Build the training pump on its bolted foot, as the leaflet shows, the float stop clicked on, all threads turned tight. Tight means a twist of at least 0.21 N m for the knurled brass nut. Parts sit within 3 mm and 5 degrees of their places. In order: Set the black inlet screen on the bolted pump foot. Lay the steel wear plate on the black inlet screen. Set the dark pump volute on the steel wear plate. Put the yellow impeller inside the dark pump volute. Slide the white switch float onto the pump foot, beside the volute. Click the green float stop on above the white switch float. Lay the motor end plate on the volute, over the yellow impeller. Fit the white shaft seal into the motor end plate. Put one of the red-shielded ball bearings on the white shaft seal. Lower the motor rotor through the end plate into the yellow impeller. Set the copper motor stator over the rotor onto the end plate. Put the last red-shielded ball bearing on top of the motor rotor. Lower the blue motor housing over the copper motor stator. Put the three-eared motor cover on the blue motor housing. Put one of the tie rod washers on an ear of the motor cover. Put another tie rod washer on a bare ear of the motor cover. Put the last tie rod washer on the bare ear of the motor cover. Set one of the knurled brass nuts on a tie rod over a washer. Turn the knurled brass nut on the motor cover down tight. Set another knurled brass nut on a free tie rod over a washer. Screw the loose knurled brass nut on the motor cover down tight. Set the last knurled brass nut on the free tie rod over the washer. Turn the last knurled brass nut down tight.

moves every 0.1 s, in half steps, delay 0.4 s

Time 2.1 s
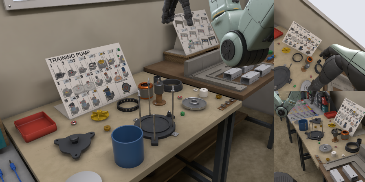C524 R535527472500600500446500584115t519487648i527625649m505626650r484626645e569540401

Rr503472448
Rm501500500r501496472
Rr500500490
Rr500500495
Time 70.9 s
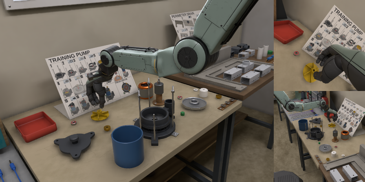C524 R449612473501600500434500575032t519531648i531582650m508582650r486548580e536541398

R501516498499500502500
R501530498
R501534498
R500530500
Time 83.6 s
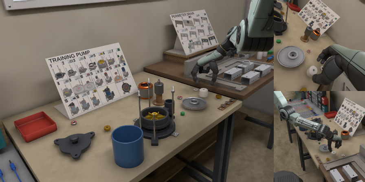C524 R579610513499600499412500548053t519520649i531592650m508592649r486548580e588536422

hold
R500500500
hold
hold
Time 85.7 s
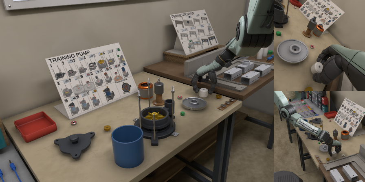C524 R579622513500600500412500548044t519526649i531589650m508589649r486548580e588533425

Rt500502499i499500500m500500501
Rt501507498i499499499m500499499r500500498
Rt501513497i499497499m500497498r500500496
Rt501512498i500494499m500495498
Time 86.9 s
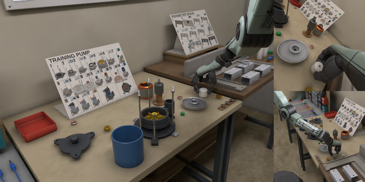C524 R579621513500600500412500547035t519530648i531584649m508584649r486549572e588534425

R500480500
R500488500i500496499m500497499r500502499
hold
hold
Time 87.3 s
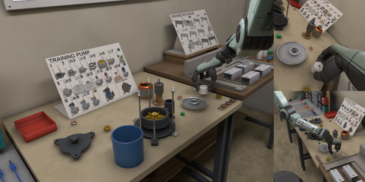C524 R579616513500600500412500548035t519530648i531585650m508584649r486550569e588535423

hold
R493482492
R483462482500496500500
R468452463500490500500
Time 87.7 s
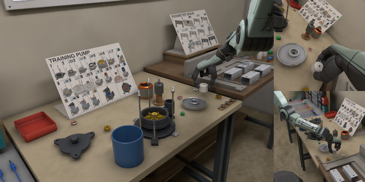C524 R579615513500600500412500548035t519530648i531585650m508584649r486552568e588536422

R452450447497486500500t501510498i499495499m500496499
R441454436497482500500t501511498m499495499
R434458431499480502500
R431460428499478502500t501512498i499493499m500494499
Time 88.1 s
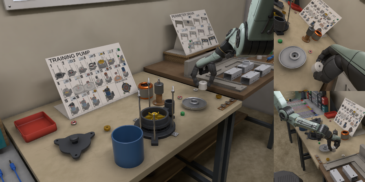C524 R575608509500600501410500544035t519530648i531585650m508584649r486552568e585539417

R431460428497478500500
R431460428496478502500
R431460428496478502500
R431462428497478500500
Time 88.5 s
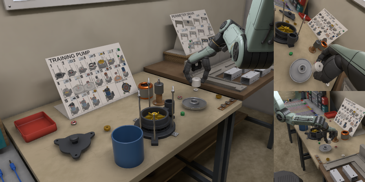C524 R561598494500600501405500531034t519531649i530585650m508584650r486552568e579546405

R428462429499478502500
R428460429498478503500
R428460429496480502500
R428464429497478500500
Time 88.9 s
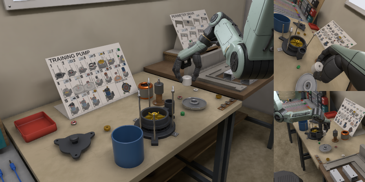C524 R546589479500600500401500515034t519530649i530584650m508584650r486552568e574549395

R430468427499478502500
R431472421498478503500
R435476416496478502500
R441488411496478502500
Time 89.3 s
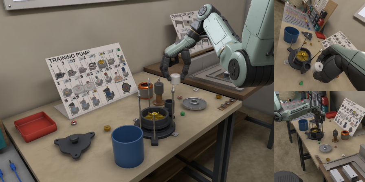C524 R531580463500600499400500499034t519530649i530584650m508584650r486552568e571551388

R449498407496478502500
R460510403496478502500
R467520403496478502500
R475534414497482500500
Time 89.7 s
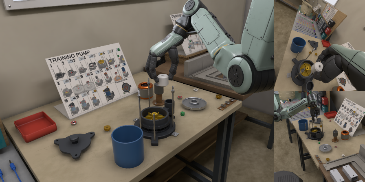C524 R517576445500600498401500483034t519530649i530584650m508584650r486552568e569552381

R484544431499486502500
R491542458498490503500
R496532485
R498520499
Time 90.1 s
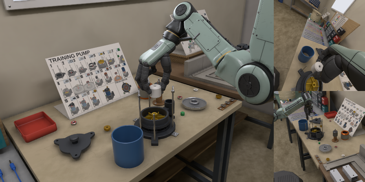C524 R509580425501600497405500468034t519530649i530584650m508584650r486552568e572553369

R500510500t499508498i500496499m500496499
R500504500
hold
R500502500t501508498
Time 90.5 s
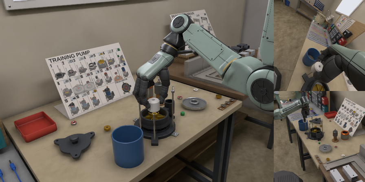C524 R508587419500600496407499464034t519530649i530584650m508584650r486552568e574553365

R500502500
hold
hold
R501504498504500501500
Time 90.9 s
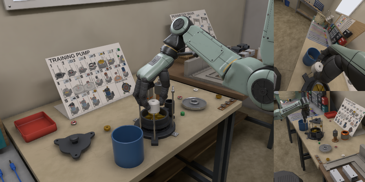C524 R508588419500600496407498464035t518530649i531584650m508584650r486552568e574553364

R502510497509500502500
R502514497
R501516498502500501500
R500524500
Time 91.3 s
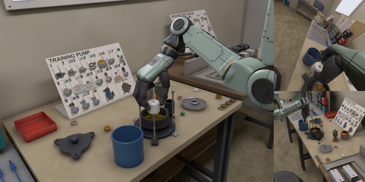C524 R508588419499600497407498464035t519530648i531584650m508584650r486552568e575553364

R499534502
R500546500
R500554500
R501558498
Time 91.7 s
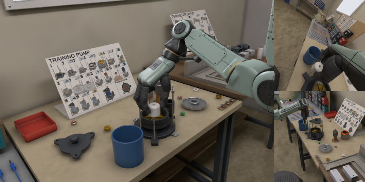C524 R508592419499600500407499464035t519530648i531584650m508584650r486552568e576553361

R500558500t501510498i500495499m499495498
R502558501t501511498
R502554501t502512498i499494499m499494498
R500540500m500494498
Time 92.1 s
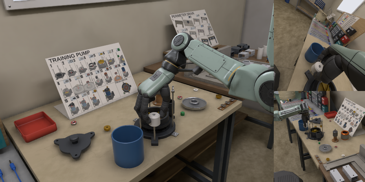C524 R508604419499600499407499464035t519530648i531584650m508584650r486552568e577553360

R500528500t501512498
R500518500
R500514500t500508499i500496499m500496499
hold
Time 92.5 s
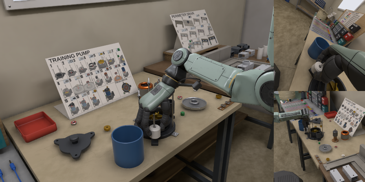C524 R508615419499600499407499464034t520530649i531584650m507583649r486552568e577553360

R501502498
Rt500510498i499495499
Rt501511497m500495498
Rt501509498m500496499
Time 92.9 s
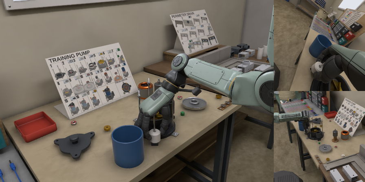C524 R508618419498600500407498464035t519530649i531584650m508583649r486552568e577553360

Rt500503500i500498500m500499500
Rt500499500i501500500m500501500
Rt500499500i500501500
Rt500499500i500501500m500501500
Rt500499500i500501500m500501500
Rt500497500i500503500m500503500
Rt500494500i500505500m500505500r500498503
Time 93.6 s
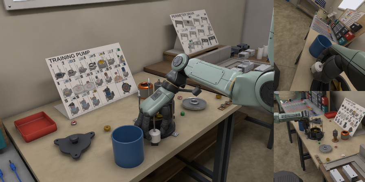C524 R508618419498600500407499464037t519528649i531585650m508585649r486552568e577553360

R500500500r500497507
Rm500502500r500497508
R500498500t501499500i500499500r500499507
R500484500r500499505
R500466500r500500503
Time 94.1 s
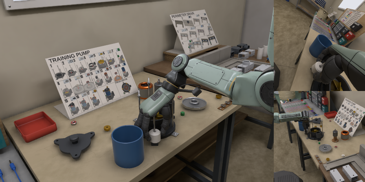C524 R508619419499600500407499464046t519524649i531589650m508589649r486551570e577553360

R499446502
R500432500
R500428500
R500426500t500502500i500498500m500499500
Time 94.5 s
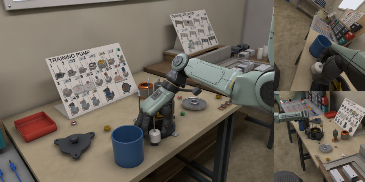C524 R508616419499600500407499464048t520522649i531589650m508590650r486548579e577553360

R500424503t500506500i500495500m500495500
R505424506498506499500t500509500i500492500m500492500
R518426519498518499500t500505500i500495500m500491500
R532428534500528500500t500504500i499495500m500496500
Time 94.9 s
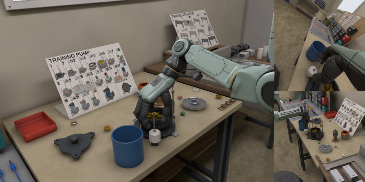C524 R509601419498600500407499464048t520522649i531589650m508590650r486549579e577553360

R539440542500534500500t500501500i499500500m500501500
R541454546498536499500t500505499i499498500m500499500r500500499
R542466551498536499500t500501500i500499500m500499500r500500501
R544474558500538497500t500502500m500499500r500500501
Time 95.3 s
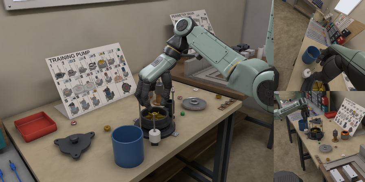C524 R511584422498600500404499473032t520530649i531582650m508581650r486549579e576553361

R546486565500538497500t500506499i500497499m500498499r500500499
R548500569501536498500t500501500i501500500m501500500r500499500
R554516575501536498500t500504499i500498500m500498500r500500499
R556528579501536498500t499497501i500501501m500500501r500500501
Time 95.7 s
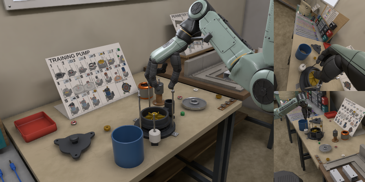C524 R520575432498600500400498500028t520533649i530580650m508580650r486549579e574553363

R555542581501536498500m500499500
R552554577500536497500
R547564570500534497500t500499500
R537576560501532498500
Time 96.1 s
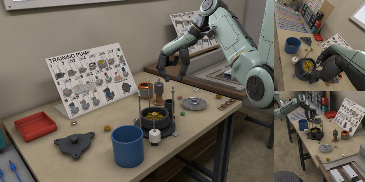C524 R531575448498600500404498527023t520536648i531578650m508579649r486548579e573553367

R518590539502528497500
R503598520502522497500
R497600508501514498500
R497594500
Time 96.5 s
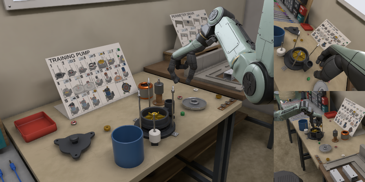C524 R542588464499600499414500551026t519533649i531579650m508579649r486548580e573553371

R498566499503502500500
R498538499
R500520500
R501512498
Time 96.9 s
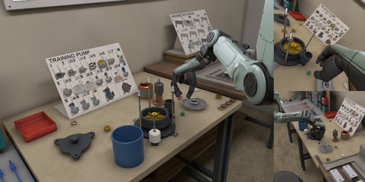C524 R543608468500600498422501562026t519533649i531579650m508579649r486548580e573553368

R500506500
R500504500
R500502500
hold
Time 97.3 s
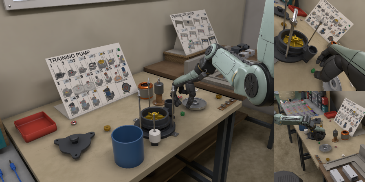C524 R543616468500600499422500562026t519533649i531579650m508579649r486548580e573553368

hold
R498516499501500498500
R498532499
R498534499
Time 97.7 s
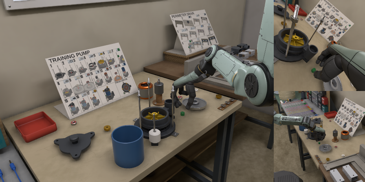C524 R543617468500600499422500562026t519533649i531579650m508579649r486548580e573553368

R500528500
R500522500
R500516500
R500508500
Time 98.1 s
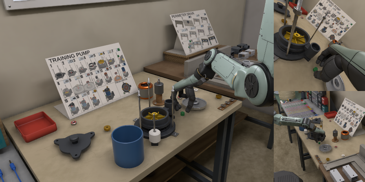C524 R543622468500600500422501562026t519533649i531579650m508579649r486548580e573553368

hold
Rt500502500i500497500
Rt500506500i500494500m500496501
Ri500494500
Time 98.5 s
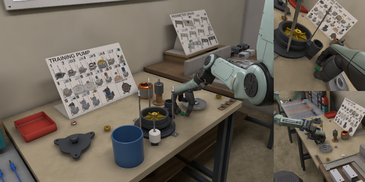C524 R543625468500600500422500562026t519533649i531579650m508579649r486548580e573553368

Rt500506500i500493499m500495500
Rt500506500i500493500m500494500
Rt500506500i500494500m500494500
Rt500507499i500494500m500494500
Rt500503499i500499499m500494499
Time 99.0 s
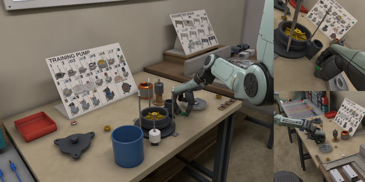C524 R543625468500600500422500562018t519537649i531574650m508575650r486548580e573553368

Rt501508498i499497499m500498499
Rt501514496i499495498m499496498r500500497
Rt502520494i498492497m499494496r500500496
Rt502520494i498491497m499493496
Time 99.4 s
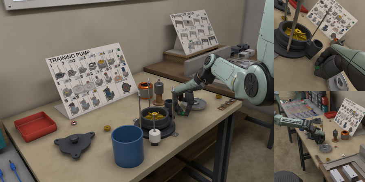C524 R543625468501600500422501562010t519539650i531568651m508569651r486548580e573553368

Rr500500497
Rr500500497
R500502500r500500497
R500496500t502518494r500501497
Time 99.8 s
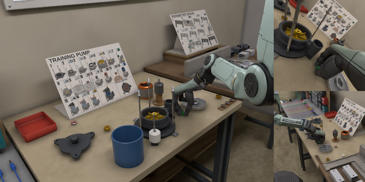C524 R543625468501600500422501562008t519541649i531567650m508568650r486548577e573553368

R500488500r500501497
R500480500
R500476500t502517495r500501497
R501476498
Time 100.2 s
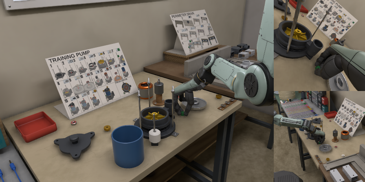C524 R543625468501600500422501562007t519541649i531567650m507568650r486549573e573553368

R500480500
R500490500r500502498
hold
hold
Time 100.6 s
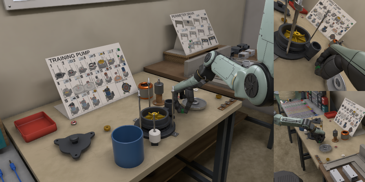C524 R543621468500600500422500562007t519542649i531568650m507569650r486550569e573553367

R500478500
R500452500500498500500
R504428501500492500500
R509412502499484502500
